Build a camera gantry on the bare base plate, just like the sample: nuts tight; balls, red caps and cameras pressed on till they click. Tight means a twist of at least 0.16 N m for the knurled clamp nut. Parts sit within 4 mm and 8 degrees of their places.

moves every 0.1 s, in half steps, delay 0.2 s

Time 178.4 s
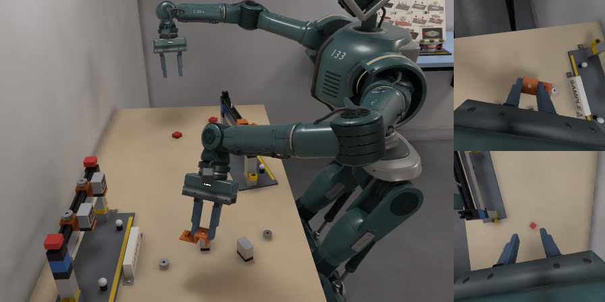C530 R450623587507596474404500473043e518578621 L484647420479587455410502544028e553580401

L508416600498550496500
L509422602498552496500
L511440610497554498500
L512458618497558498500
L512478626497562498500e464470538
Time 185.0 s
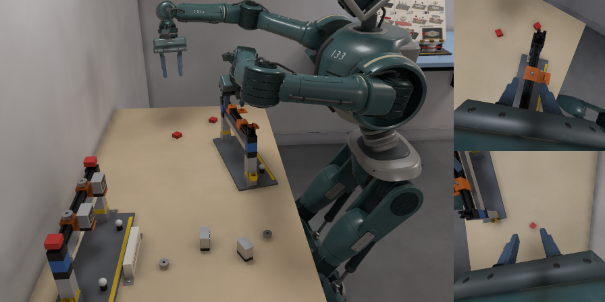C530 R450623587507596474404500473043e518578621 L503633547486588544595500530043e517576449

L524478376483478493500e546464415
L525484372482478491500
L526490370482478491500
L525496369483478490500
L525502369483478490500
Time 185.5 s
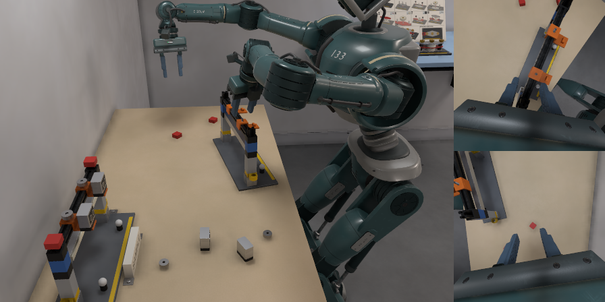C530 R450623587507596474404500473043e518578621 L510627515484595528588500548043e529569425

L526506370484478488500e574506423
L527516376484478488500e576510432
L526536385484480488500
L522558397486484489500
L519578407488484489500
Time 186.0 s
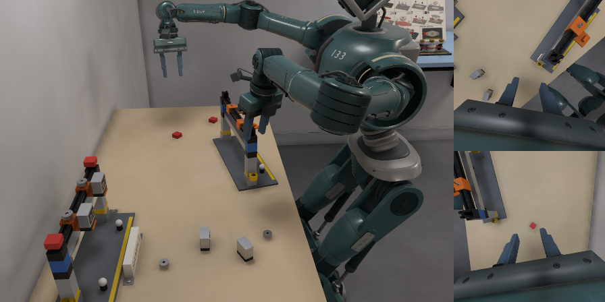C530 R450623587507596474404500473043e518578621 L517631482489599512577500564043e549573405

L519592414490486490500
L518600419492486491500
L517600423490486493500
L517596430492488494500e535528486
L513588442495490494500e524520491
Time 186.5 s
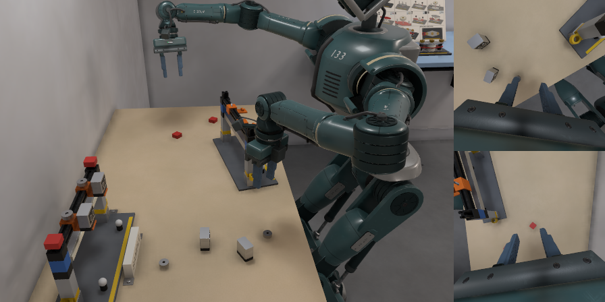C530 R450623587507596474404500473043e518578621 L522655459497600503568500574043e563586395

L508572459495494496500e515522494
L506556475497496498500e504518498
L502536487
L500518497
L500508500
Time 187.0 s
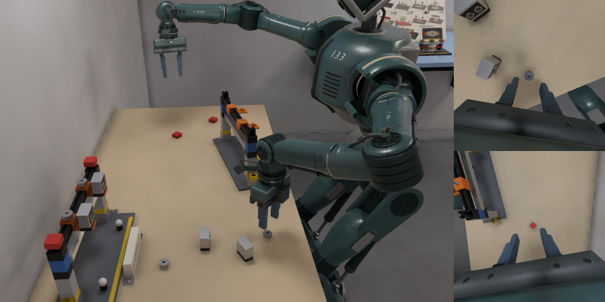C530 R450622587507596474404500473043e518578621 L524673449501600500563500577043e567591394

hold
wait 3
L499506502
L499512502
L499522502
L499528502
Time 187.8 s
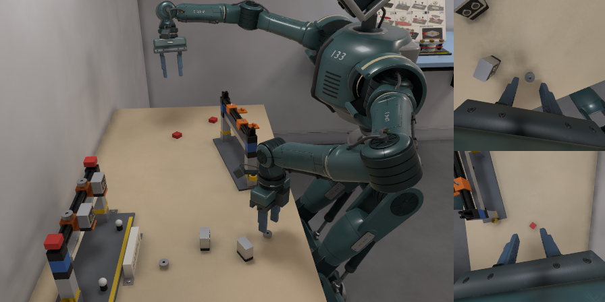C530 R450623587507596474404500473043e518578621 L524675449501600500563500577043e566591394

L499528502
L499526502
L500520500
L500512500
hold
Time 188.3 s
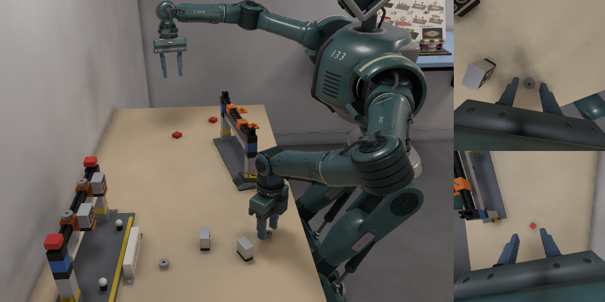C530 R450623587507596474404500473043e518578621 L524681450501600500563500577043e563593395

hold
L500500500500500500460
L500500500500500500460
L500500500500500500460
hold
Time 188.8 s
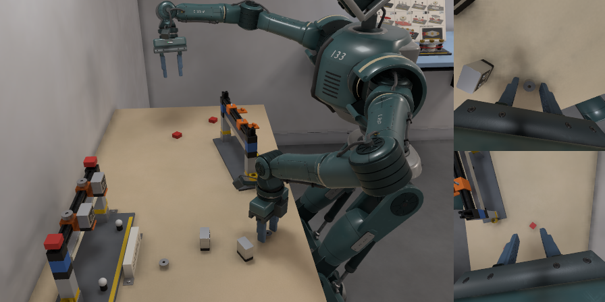C530 R450623587507596474404500473043e518578621 L524682450501600500563500577035e563594396

hold
hold
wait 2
L500492500
L499480502
L496464512500494500500
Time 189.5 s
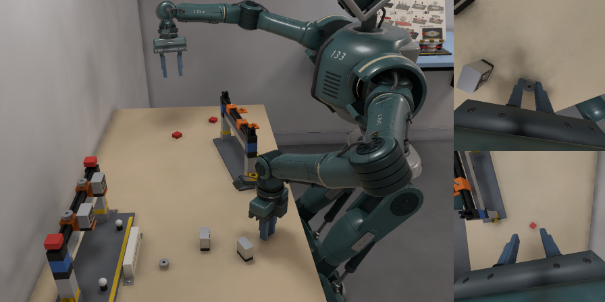C530 R450623587507596474404500473043e518578621 L524682450501600500563500577023e563593395

L491450526500486500500
L482436549500474500500
L473428567498464499500e437468528
L467424582498454499500e421466543
L464424593500450500500e416464553
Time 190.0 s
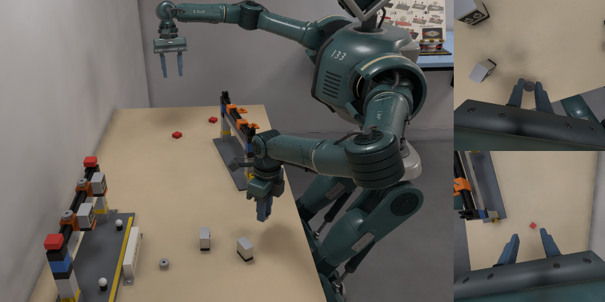C530 R450622587507596474404500473043e518577621 L520667459501600499548500588023e556589398

L464426595501448498500e419460562
L461424596502446501500e423454570
L463426594500446500500
L461424596500448500500
L466424597502448501500
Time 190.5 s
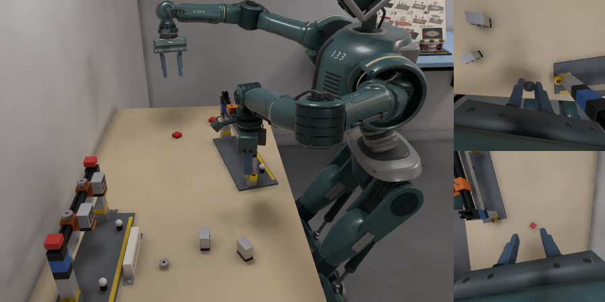C530 R450622587507596474404500473043e518578621 L509647484501600499502501600023e535578416

L470428597502446501500
L483438600500446500500
L498450603500446500500
L515468604502448501500
L529484596502452501500e483470584
